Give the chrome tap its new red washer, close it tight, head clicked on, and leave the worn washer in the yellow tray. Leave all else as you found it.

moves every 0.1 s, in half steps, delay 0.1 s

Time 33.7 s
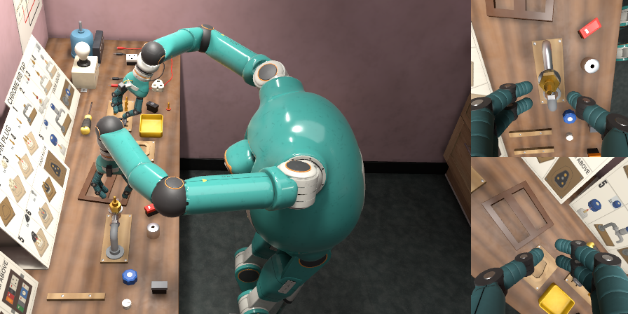C541 R432785623458590491424471558013t500484645i512515647m488515647e493752691 L437802548500600500599500486042t500531646i512471646m488471647e482741488

L498528500500532500500
L500526500500532500500
L500528500500530500500
L500524500500524502500
L500520500500516502500
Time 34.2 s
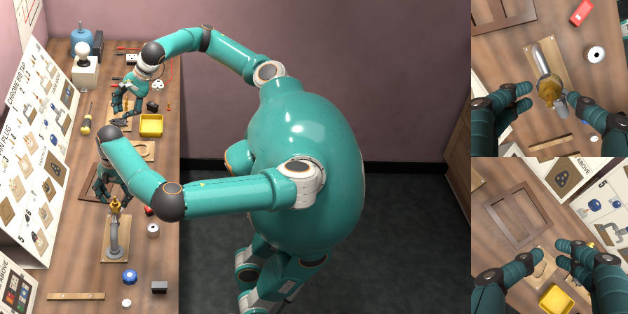C541 R432785623458590491424471558013t500484645i512515647m488515647e493752691 L437809548500600500592500460042t500530646i512471646m488471647e482745488

L500520498
L500522500
L500514500
hold
hold
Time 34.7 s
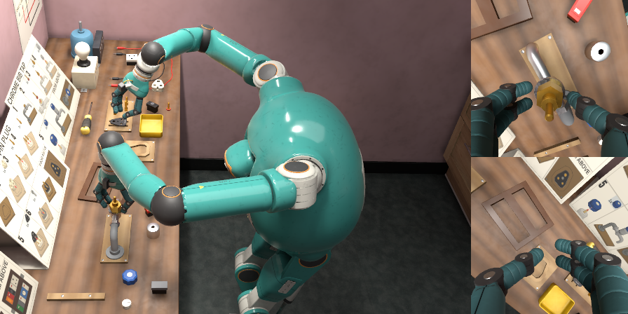C541 R432785623458590491424471558013t500484645i512515647m488515647e493752691 L437813548500600500590500457042t500530646i512471646m488471647e482747488

Lt500495500i500504500m500504500
Lt500487500i500512500m500512500
Lt500487500m500512500
Lt500498499i500501500m500501500
Lt500487495i500508497m500508497
Lt500473486i500520492m500520492
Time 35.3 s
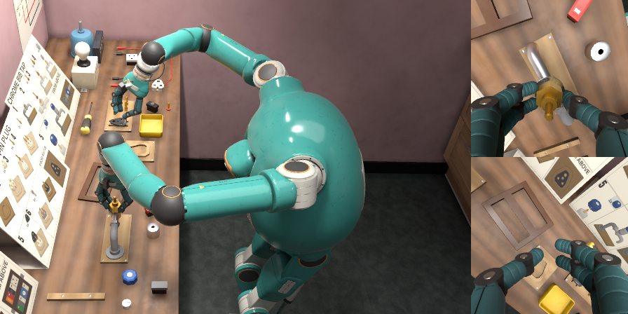C541 R432785623458590491424471558013t500484645i512515647m488515647e493752691 L437813547500600500590500457026t500522646i512478647m488479647e482747487

Lt500461477i500530486m500530486
Lt500462475i500531485m500530485
Lt500461476i500533485m500529486
Li500533484
hold
L497498504500500500500
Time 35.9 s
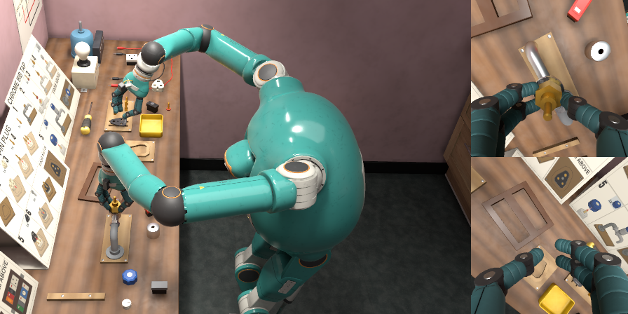C541 R432785623458590491424471558013t500484645i512515647m488515647e493752691 L437813547500600500591500458021t500519644i512479646m488483645e482747487

L497498504500488500500
L497498504500476500500
L497498504500464500500
L497496504500452500500m500525487e499490504
L499496506502438500500
